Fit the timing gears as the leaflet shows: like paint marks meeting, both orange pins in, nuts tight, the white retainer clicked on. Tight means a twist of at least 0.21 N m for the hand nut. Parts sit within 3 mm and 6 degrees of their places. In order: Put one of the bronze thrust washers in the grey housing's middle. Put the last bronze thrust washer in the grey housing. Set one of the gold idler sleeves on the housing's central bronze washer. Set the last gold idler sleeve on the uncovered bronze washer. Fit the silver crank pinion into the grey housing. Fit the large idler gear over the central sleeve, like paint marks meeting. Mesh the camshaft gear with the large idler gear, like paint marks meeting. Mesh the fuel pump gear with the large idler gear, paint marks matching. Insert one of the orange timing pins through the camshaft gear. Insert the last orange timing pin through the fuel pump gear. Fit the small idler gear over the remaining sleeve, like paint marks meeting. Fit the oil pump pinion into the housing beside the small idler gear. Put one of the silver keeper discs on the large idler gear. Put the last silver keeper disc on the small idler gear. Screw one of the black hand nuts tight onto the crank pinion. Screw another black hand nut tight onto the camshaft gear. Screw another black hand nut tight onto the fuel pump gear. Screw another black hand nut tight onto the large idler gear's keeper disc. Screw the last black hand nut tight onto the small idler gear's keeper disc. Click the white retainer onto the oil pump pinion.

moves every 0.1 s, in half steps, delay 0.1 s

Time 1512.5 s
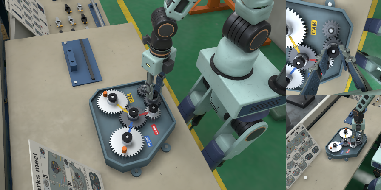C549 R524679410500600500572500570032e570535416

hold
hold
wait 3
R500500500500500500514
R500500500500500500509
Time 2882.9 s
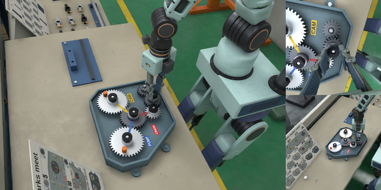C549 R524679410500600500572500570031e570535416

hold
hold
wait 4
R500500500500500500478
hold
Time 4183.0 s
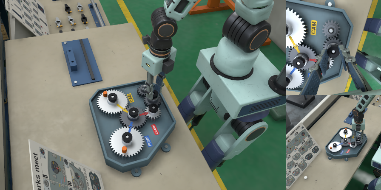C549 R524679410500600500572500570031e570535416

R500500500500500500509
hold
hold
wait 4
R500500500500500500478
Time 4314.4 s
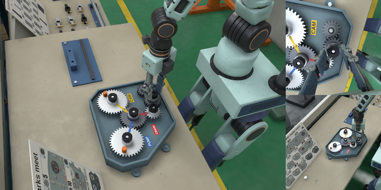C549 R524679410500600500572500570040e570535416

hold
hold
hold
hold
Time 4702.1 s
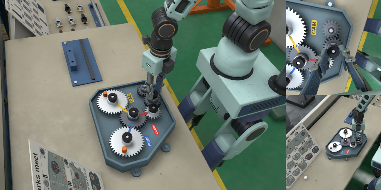C549 R524679410500600500572500570031e570534417

R500500500500500500509
hold
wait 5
R500500500500500500478
hold
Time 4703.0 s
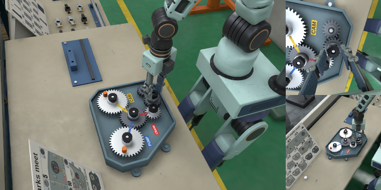C549 R524679410500600500572500570041e570534417

hold
hold
hold
hold
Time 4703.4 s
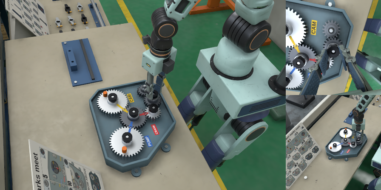C549 R524679410500600500572500570032e570534417

hold
hold
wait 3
R500500500500500500515
R500500500500500500509
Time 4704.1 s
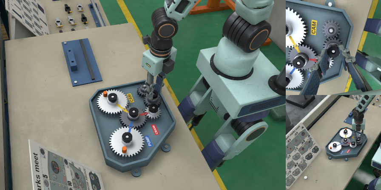C549 R524679410500600500572500570032e570534417

hold
hold
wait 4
R500500500500500500478
hold
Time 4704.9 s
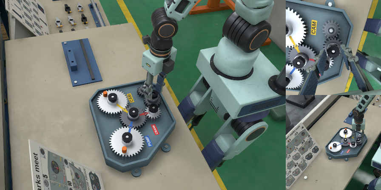C549 R524679410500600500572500570040e570534417

hold
hold
hold
hold
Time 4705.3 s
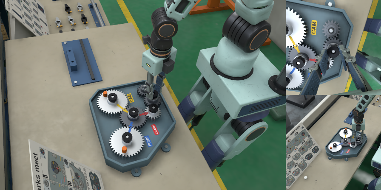C549 R524679410500600500572500570032e570534417

hold
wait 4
R500500500500500500515
R500500500500500500509
hold
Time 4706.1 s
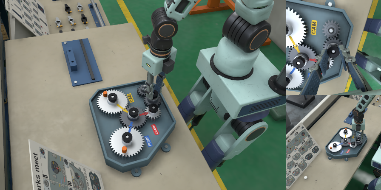C549 R524679410500600500572500570032e570534417

hold
hold
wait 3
R500500500500500500478
hold
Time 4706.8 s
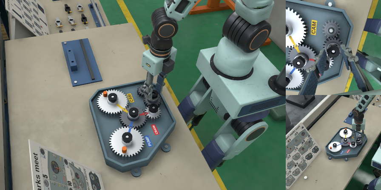C549 R524679410500600500572500570040e570534417

hold
hold
hold
hold
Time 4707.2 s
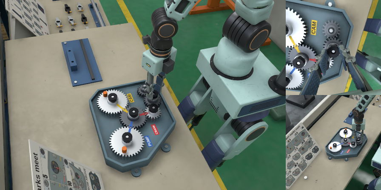C549 R524679410500600500572500570032e570534417

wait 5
R500500500500500500515
R500500500500500500509
hold
hold
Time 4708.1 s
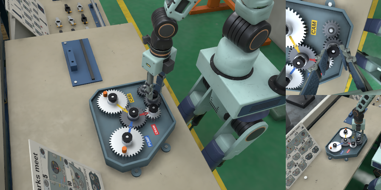C549 R524679410500600500572500570038e570534417

hold
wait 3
R500500500500500500478
hold
hold
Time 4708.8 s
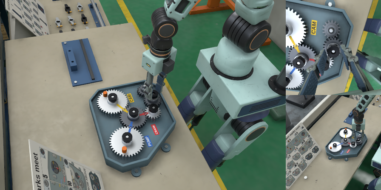C549 R524679410500600500572500570037e570534417

hold
hold
hold
hold
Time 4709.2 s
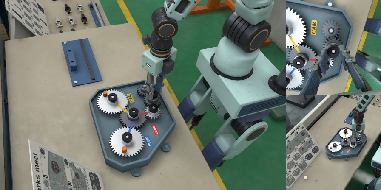C549 R524679410500600500572500570031e570534417

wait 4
R500500500500500500515
R500500500500500500509
hold
hold
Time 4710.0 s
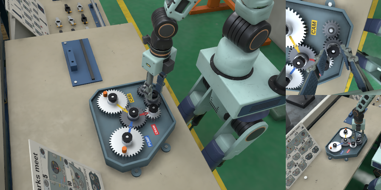C549 R524679410500600500572500570040e570534417

hold
hold
hold
hold
R500500500500500500478
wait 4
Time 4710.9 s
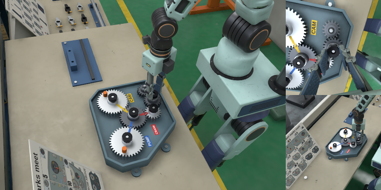C549 R524679410500600500572500570032e570534417

hold
hold
hold
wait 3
R500500500500500500514
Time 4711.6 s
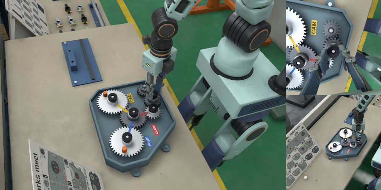C549 R524679410500600500572500570031e570534417

R500500500500500500509
hold
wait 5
R500500500500500500478
hold
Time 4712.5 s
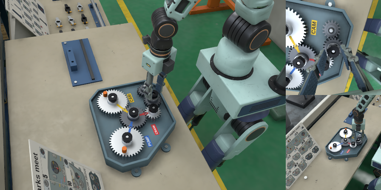C549 R524679410500600500572500570041e570534417

hold
hold
hold
hold
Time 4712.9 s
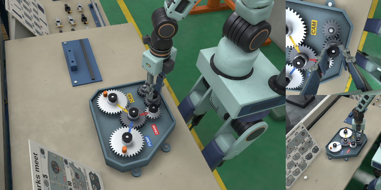C549 R524679410500600500572500570032e570534417

hold
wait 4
R500500500500500500515
R500500500500500500509
hold
